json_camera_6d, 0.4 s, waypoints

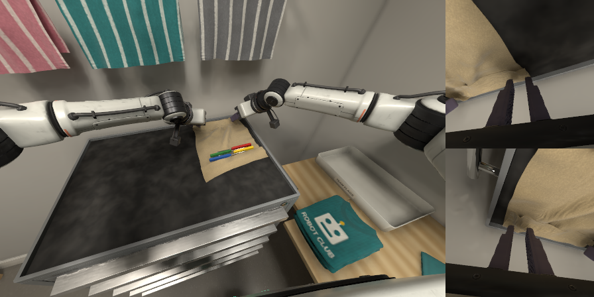R 59 -139 665, -37 8 92, -84 38 -37, 22. L -117 -104 630, 4 0 100, -100 -4 4, 22. Base. Head -8 45. Camera 1372, 0 -71 -71
{"right": {"position": [0.059, -0.139, 0.665], "rotation": [0.384, 0.920, 0.080, -0.844, 0.385, -0.373], "gripper": 0.022}, "left": {"position": [-0.117, -0.104, 0.630], "rotation": [-0.040, 0.999, -0.002, -0.999, -0.040, 0.036], "gripper": 0.022}, "base": [0.000, 0.000, 0.000], "head": [-0.139, 0.787]}

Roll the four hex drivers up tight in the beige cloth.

{"right": {"position": [0.061, -0.144, 0.656], "rotation": [0.383, 0.920, 0.079, -0.844, 0.384, -0.374], "gripper": 0.022}, "left": {"position": [-0.115, -0.109, 0.620], "rotation": [-0.040, 0.999, 0.007, -0.999, -0.040, 0.036], "gripper": 0.022}, "base": [0.000, 0.000, 0.000], "head": [-0.139, 0.784]}
